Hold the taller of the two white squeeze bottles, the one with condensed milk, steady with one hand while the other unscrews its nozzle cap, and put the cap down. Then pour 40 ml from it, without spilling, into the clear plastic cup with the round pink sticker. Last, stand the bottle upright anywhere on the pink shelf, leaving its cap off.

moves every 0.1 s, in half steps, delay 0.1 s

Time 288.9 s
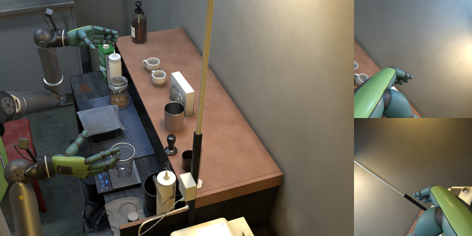C542 R453714458558498581581499442096t515488623i521606624m504606625r487607622l472604602e412785385 L440710582583501444444499417096t515512623i521394624m504394625r487393622l472396602e379794603

hold
R502508502500502500500
R507520507500506500500
R516540514498512500500
R523562521498518500500
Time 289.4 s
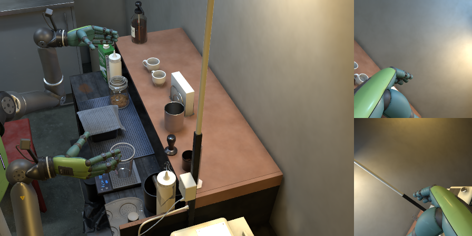C542 R455719459562499578578499438096t515488623i521606624m504606625r487607622l472604602e411788387 L440710582583501444444499417096t515512623i521394624m504394625r487393622l472396602e379794603

R530580526498522500500e485546522
R532588530498524500500e481548525
R535592532498526500500e482548533
R535594532496528501500e481548539
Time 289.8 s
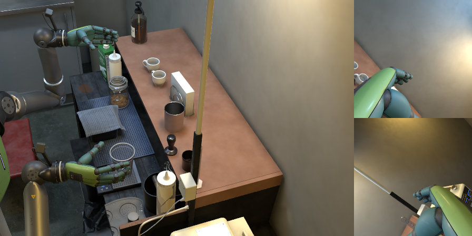C542 R463740465577500564564498423096t515488623i521606624m504606625r487607622l472604602e407799393 L440710582583501444444499417096t515512623i521394624m504394625r487393622l472396602e379794603

R535594532496528499500e481544541
R536594531498526498500e483540541
R536594531498526500500e484536545
R535592532498526500500e487530550
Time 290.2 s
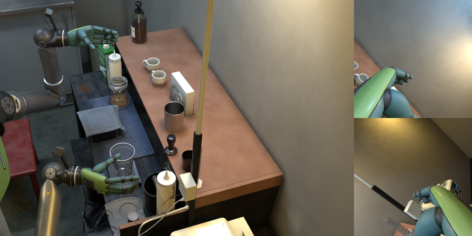C542 R470758471587501549549496413096t515488623i521606624m504606625r487607622l472604602e403808402 L440710582583501444444499417096t515512623i521394624m504394625r487393622l472396602e379794603

R535592532496528501500e489526552
R536592531496526501500e491522556
R534584530498524500500e493518553
R528570525498520500500e494512547
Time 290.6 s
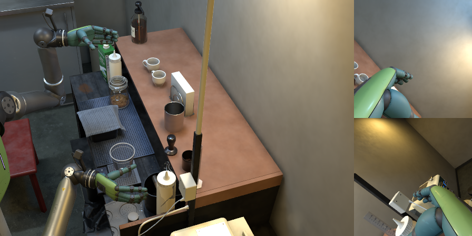C542 R478778477595502531531494405096t515488623i521606624m504606625r487607622l472604602e401813413 L440710582583501444444499417096t515512623i521394624m504394625r487393622l472396602e379794603

R520552517498516500500e497508537
R513536510500510502500
R507518505500504502500
R502508502
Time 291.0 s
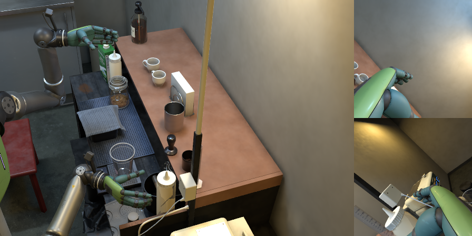C542 R482786479597502523523493403096t515488623i521606624m504606625r487607622l472604602e400814419 L440710582583501444444499417096t515512623i521394624m504394625r487393622l472396602e379794603

hold
hold
R502500500
R508504501 L503500494504502497500
R519510504 L506500485507506495500
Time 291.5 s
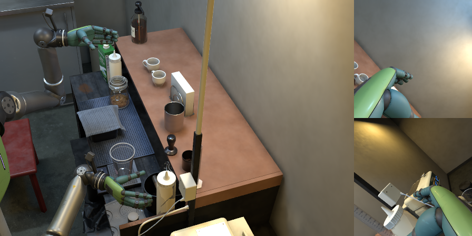C542 R482787480597502523523493403096t515488623i521606624m504606625r487607622l472604602e400814419 L440710582582501443443500418096t515512623i521394624m504394625r487393622l472396602e379794603

R537520505 L509502475513512492500
R551528507e521478509 L512502466518516487500
R562530510e539458505 L515502458522520485500
R566524509t500502501i500498501m500497500r500497500l500498501e543448508 L516502453522520485500
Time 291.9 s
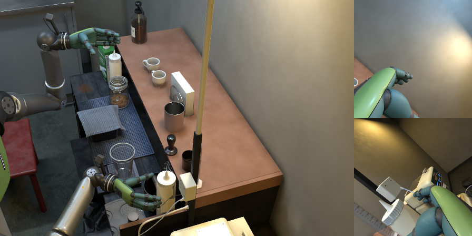C542 R493792481597502523523493403096t515488623i521606624m504606625r487607622l472604602e405809421 L443710574575502434435515426096t515512623i521394624m504394625r487393622l472396602e380798600

R562518510t500505501i500495501m500495500r500495500l500497502e538452515 L516500455524520485500
R554512511t500504501m500495500r500495500e525466523 L516502455524522485500
R544508510t500506501i500494500m500495500r500495500e512482527 L516502455524522483500
R533504508t500506500i500495500m500495500r500495500l500497502e502496528 L516500453522520483500
